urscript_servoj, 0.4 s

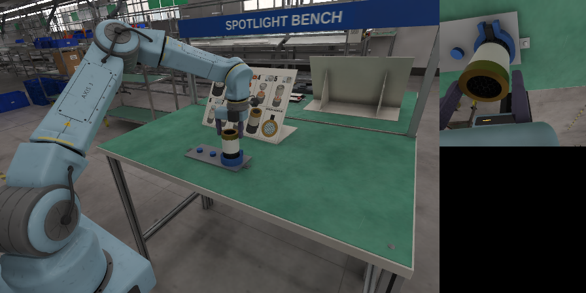R joints -25 51 -56 88 -114 -77 -24, 624 -68 118, 0 -1 -100, 9 -100 1, 70. Torso joints 522. Base. Camera 1 -463 457, 70 54 -46, 58 -81 -8
servoj([-0.4373, 0.8977, -0.9768, 1.5301, -1.9812, -1.3469, -0.4139])
rq_move(6)
set_torso([0.522])
set_base([0.000, 0.000, 0.0000])

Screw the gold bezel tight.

servoj([-0.3674, 0.8857, -0.8294, 1.4191, -2.0893, -1.3377, -1.1827])
